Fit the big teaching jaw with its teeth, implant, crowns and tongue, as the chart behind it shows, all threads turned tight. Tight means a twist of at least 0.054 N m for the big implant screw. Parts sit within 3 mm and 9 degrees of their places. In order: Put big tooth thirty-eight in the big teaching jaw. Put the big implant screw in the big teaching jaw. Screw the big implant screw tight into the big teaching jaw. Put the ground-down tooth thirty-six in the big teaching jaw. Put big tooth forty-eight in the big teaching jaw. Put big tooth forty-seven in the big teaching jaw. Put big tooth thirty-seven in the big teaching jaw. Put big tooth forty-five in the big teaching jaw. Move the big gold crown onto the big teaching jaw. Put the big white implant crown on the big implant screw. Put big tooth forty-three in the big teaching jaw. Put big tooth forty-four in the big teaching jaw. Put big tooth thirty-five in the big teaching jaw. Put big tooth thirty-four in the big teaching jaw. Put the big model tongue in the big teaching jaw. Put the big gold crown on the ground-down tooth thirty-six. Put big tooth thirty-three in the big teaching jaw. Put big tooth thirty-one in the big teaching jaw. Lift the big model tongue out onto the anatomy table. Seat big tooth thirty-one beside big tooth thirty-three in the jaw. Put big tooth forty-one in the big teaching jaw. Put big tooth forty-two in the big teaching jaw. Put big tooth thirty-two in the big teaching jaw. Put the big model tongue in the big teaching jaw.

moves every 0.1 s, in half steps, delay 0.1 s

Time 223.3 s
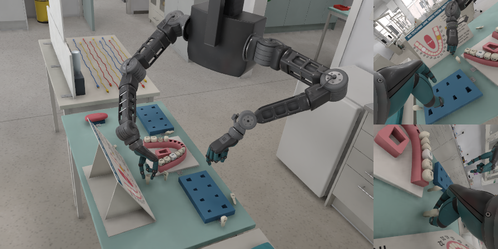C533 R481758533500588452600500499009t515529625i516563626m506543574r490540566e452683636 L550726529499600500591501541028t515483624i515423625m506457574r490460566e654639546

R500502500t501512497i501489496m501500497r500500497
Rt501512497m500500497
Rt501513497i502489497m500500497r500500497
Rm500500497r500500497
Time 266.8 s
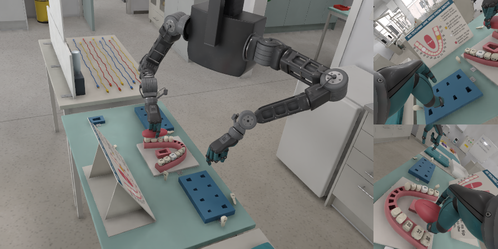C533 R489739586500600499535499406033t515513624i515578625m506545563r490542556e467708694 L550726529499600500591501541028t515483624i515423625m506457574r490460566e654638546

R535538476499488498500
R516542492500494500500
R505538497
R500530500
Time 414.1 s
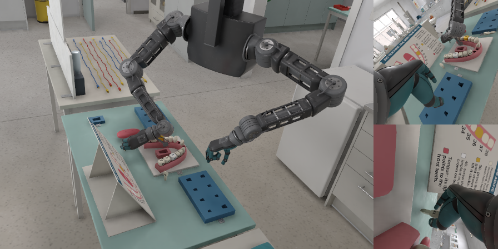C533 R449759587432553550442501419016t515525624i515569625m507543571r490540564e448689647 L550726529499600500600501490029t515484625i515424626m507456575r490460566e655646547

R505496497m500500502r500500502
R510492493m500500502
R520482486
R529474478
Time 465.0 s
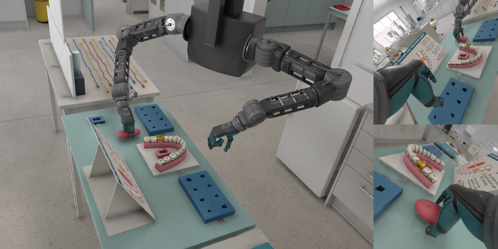C533 R449761615500600500541500409046t515505624i515588626m506543575r490540566e435669715 L550709529499600500599501489029t515483625i515423625m507456574r490460566e658639550

Ri500496500
Rt500504500i500496500
Rt500504500i500496500
Rt500504500i500495500
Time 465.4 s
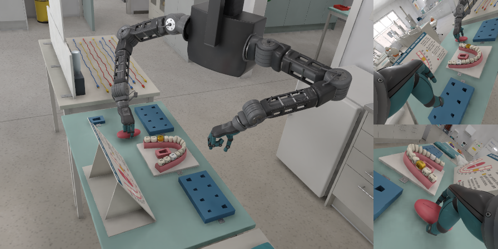C533 R449761615500600500541500409038t515510624i515584626m506543575r490540566e435669715 L550709529499600500599501489029t515483625i515423625m507456574r490460566e658639550

Rt500503500i500495500
Rt500499500i500499500
Rt500505500i500495500m500500499
Rt500511499i501489499m500500497r500500497
Rt501515498i502486498
Rm500500497r500500497
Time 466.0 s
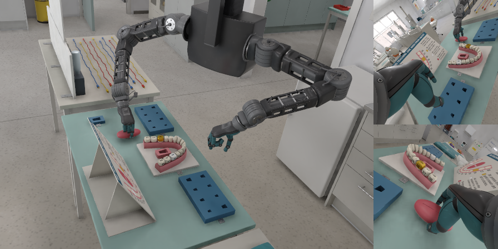C533 R449761615500600500541500409033t515513624i515580626m506544574r490540565e435669715 L550709529499600500599501489029t515483625i515423625m507456574r490460566e658639550

Rt501516498i501484498m500500497r500500497
Rm500500497
Rm500500497r500500497
R500498500m500500497r500501497
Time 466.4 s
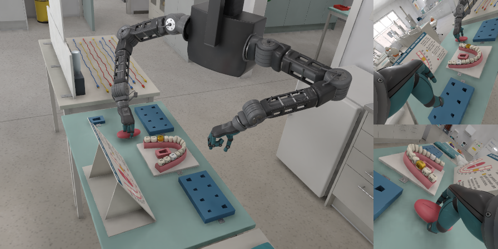C533 R449761615500600500541500409032t515514624i515579626m506544570r490540561e435669715 L550709529499600500599501489029t515483625i515423625m507456574r490460566e658639550

R500488500
R500472500m500500497r500501498
R499450498
R499432498m500500497r500501498
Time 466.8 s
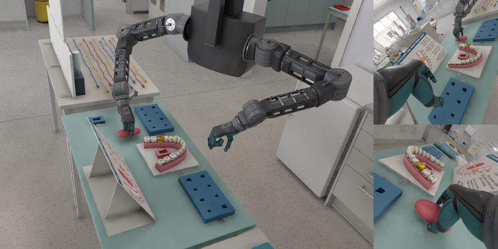C533 R450758615500600500541500409032t515514624i515579626m506544566r490541558e435668716 L550709529499600500599501489029t515483625i515423625m507456574r490460566e658639550

R511422490
R527424478
R553444458m500501499r500501500
R575466444
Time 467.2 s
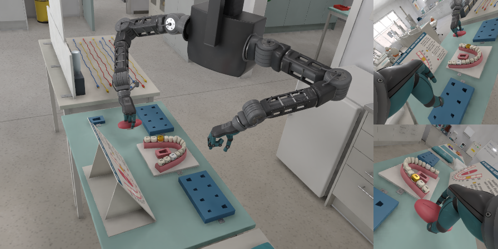C533 R452743613500600500541500409032t515514624i515579626m506544563r490542556e432661717 L550709529499600500599501489029t515483625i515423625m507456574r490460566e658639550

R593484431499498498500
R599494425
R603498421
R605500420
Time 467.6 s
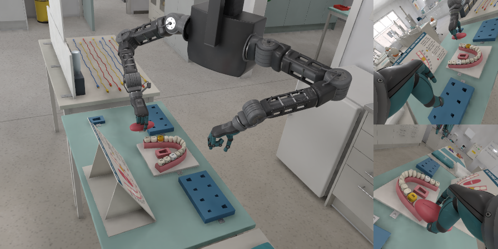C533 R473739598501600500542499409033t515514624i515579626m506545563r490543556e438682703 L550709529499600500599501489029t515483625i515423625m507456574r490460566e658639550

R597506426
R585512437
R559526457498498501500
R535538476
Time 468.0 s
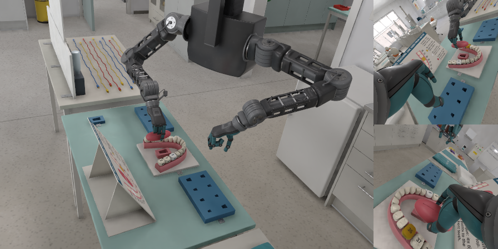C533 R491740585501600500542499409033t515514624i515579626m506545563r490543556e445694690 L550709529499600500599501489029t515483625i515423625m507456574r490460566e658639550

R514544493
R504540498500500500500
R500530500
R500518500
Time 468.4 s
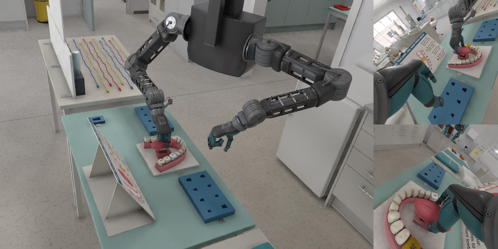C533 R496749581500600500543499410033t515514624i515579626m506545563r490543556e450699686 L550709529499600500599501489029t515483625i515423625m507456574r490460566e658639550

R500508500
hold
R500500500
hold
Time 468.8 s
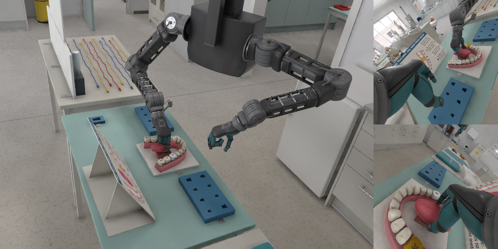C533 R496751581500600499543499410033t515514624i515579626m506545563r490543556e450699687 L550709529499600500599501489029t515483625i515423625m507456574r490460566e658639550

hold
R500502500
R500506500500502500500
R500510500
R500510500
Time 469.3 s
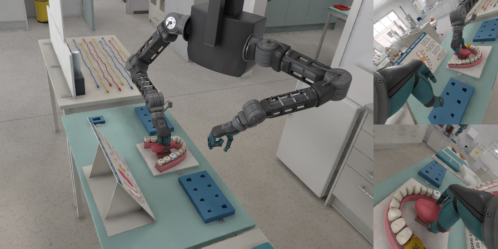C533 R496752581500600499542499409033t515514624i515579626m506545563r490543556e451699687 L550709529499600500599501489029t515483625i515423625m507456574r490460566e658639550

R498510501
R498510501
R500510500
R500508500
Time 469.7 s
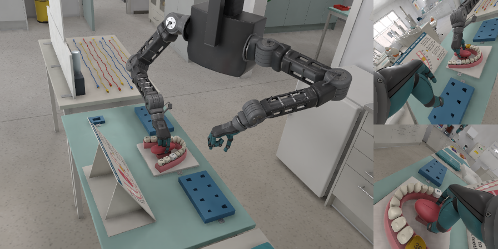C533 R495754582500600499542499409033t515514624i515579626m506545563r490543556e451700687 L550709529499600500599501489029t515483625i515423625m507456574r490460566e658639550

R500508500
R500510500
R500510500
R500510500
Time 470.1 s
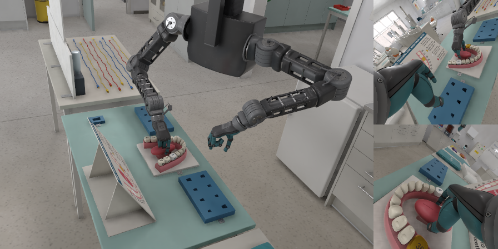C533 R496757581500600499542499409033t515514624i515579626m506545563r490543556e452700687 L550709529499600500599501489029t515483625i515423625m507456574r490460566e658639550

R500510500
R500498500
hold
hold
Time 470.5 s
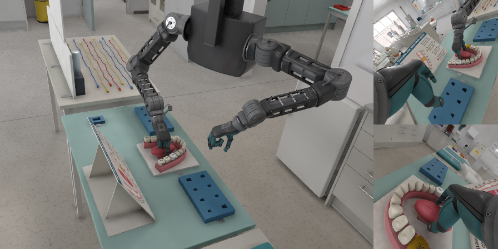C533 R496757581500600500542500409033t515514624i515579626m506545563r490543556e452700687 L550709529499600500599501489029t515483625i515423625m507456574r490460566e658639550

hold
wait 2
R498500501t500515498i502486498
R498504501t500513498i502487498
R500508500
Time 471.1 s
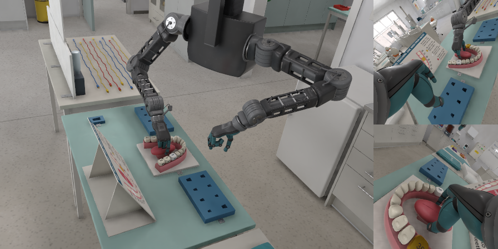C533 R496757581500600499542499409033t515514624i515579626m506545563r490543556e452700687 L550709529499600500599501489029t515483625i515423625m507456574r490460566e658639550

R500512500t500512499i501488498
R501514502t500512499
R500498500t500512499i500489499
hold
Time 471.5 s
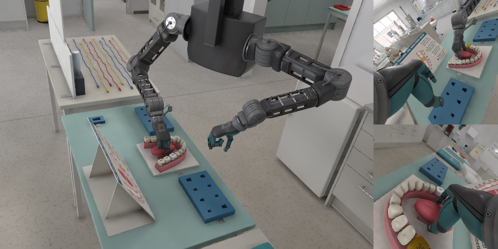C533 R496757581500600499542499409033t515513624i515578625m506545563r490543556e452700687 L550709529499600500599501489029t515483625i515423625m507456574r490460566e658639550

hold
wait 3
R498500501t501508499i501492499
Rt500502500i500498500
Rt500499500i500501500
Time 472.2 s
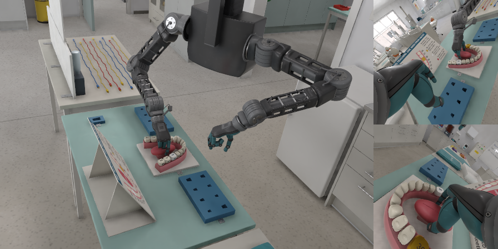C533 R496757581500600499542499409035t515513624i515580626m506545563r490543556e452700687 L550709529499600500599501489029t515483625i515423625m507456574r490460566e658639550

Rt500496500i500503500
Rt500495500i500506500m500500501
Rt500495500m500499505r500498504
Rt500498500i500503500m500500506r500499505
Rm500500506r500499505
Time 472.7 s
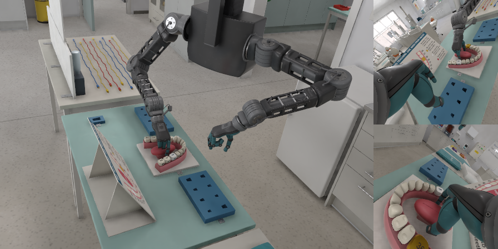C533 R495757581500600499542499409042t515508624i515586626m506544567r490542559e452700687 L550709529499600500599501489029t515483625i515423625m507456574r490460566e658639550

R501498502t500501500i500499500m500500506r500499505
R501486502m500499505r500499505
R500472500r500499504
R496452500m500500502
